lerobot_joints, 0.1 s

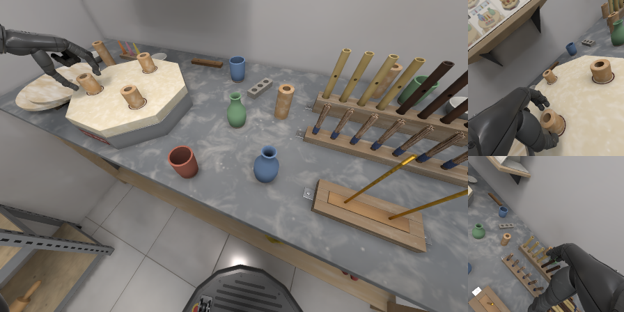R joints 161 46 -83 99 -78 105 -124, 463 -199 335, 0 0 -100, 100 0 0, 96, tips 15 -12 123, 21 106 124, 4 106 125, -13 107 122, -28 104 102. L joints 122 71 -80 57 115 -76 -42, 612 531 116, 11 -12 -99, -86 49 -16, 55, tips 15 -11 124, 24 -81 125, 6 -82 125, -10 -40 66, -21 -39 59. Torso joints 79. Base. Camera 252 18 357, 54 15 -83, 18 -98 -7
{"right_j1.pos": 160.6, "right_j2.pos": 45.9, "right_j3.pos": -82.5, "right_j4.pos": 99.2, "right_j5.pos": -77.8, "right_j6.pos": 105.1, "right_j7.pos": -124.4, "right_grip.pos": 100, "right_thumb_x.pos": 14.9, "right_thumb_y.pos": -12.0, "right_thumb_z.pos": 123.1, "right_index_x.pos": 21.1, "right_index_y.pos": 105.6, "right_index_z.pos": 124.2, "right_middle_x.pos": 3.9, "right_middle_y.pos": 106.3, "right_middle_z.pos": 125.3, "right_ring_x.pos": -12.5, "right_ring_y.pos": 106.7, "right_ring_z.pos": 121.6, "right_little_x.pos": -28.1, "right_little_y.pos": 104.3, "right_little_z.pos": 102.2, "left_j1.pos": 121.7, "left_j2.pos": 70.7, "left_j3.pos": -80.2, "left_j4.pos": 57.2, "left_j5.pos": 114.7, "left_j6.pos": -76.3, "left_j7.pos": -41.6, "left_grip.pos": 57, "left_thumb_x.pos": 14.9, "left_thumb_y.pos": -11.4, "left_thumb_z.pos": 124.3, "left_index_x.pos": 24.1, "left_index_y.pos": -81.5, "left_index_z.pos": 125.3, "left_middle_x.pos": 6.4, "left_middle_y.pos": -81.6, "left_middle_z.pos": 125.3, "left_ring_x.pos": -9.8, "left_ring_y.pos": -39.9, "left_ring_z.pos": 65.6, "left_little_x.pos": -21.4, "left_little_y.pos": -39.4, "left_little_z.pos": 59.2, "t1.pos": 79.1, "forward.pos": 0.0, "left.pos": 0.0, "turn_left.pos": 0.0}

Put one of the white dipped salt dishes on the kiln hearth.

{"right_j1.pos": 160.6, "right_j2.pos": 46.0, "right_j3.pos": -82.5, "right_j4.pos": 99.2, "right_j5.pos": -77.8, "right_j6.pos": 105.1, "right_j7.pos": -124.4, "right_grip.pos": 100, "right_thumb_x.pos": 14.9, "right_thumb_y.pos": -12.0, "right_thumb_z.pos": 123.1, "right_index_x.pos": 21.1, "right_index_y.pos": 105.6, "right_index_z.pos": 124.3, "right_middle_x.pos": 3.9, "right_middle_y.pos": 106.3, "right_middle_z.pos": 125.3, "right_ring_x.pos": -12.6, "right_ring_y.pos": 106.7, "right_ring_z.pos": 121.6, "right_little_x.pos": -28.2, "right_little_y.pos": 104.3, "right_little_z.pos": 102.2, "left_j1.pos": 124.6, "left_j2.pos": 69.0, "left_j3.pos": -79.2, "left_j4.pos": 55.8, "left_j5.pos": 112.7, "left_j6.pos": -79.8, "left_j7.pos": -40.4, "left_grip.pos": 57, "left_thumb_x.pos": 15.0, "left_thumb_y.pos": -11.5, "left_thumb_z.pos": 124.3, "left_index_x.pos": 24.1, "left_index_y.pos": -80.8, "left_index_z.pos": 125.3, "left_middle_x.pos": 6.3, "left_middle_y.pos": -81.2, "left_middle_z.pos": 125.3, "left_ring_x.pos": -9.9, "left_ring_y.pos": -40.1, "left_ring_z.pos": 65.2, "left_little_x.pos": -21.2, "left_little_y.pos": -39.4, "left_little_z.pos": 59.4, "t1.pos": 79.1, "forward.pos": 0.0, "left.pos": 0.0, "turn_left.pos": 0.0}
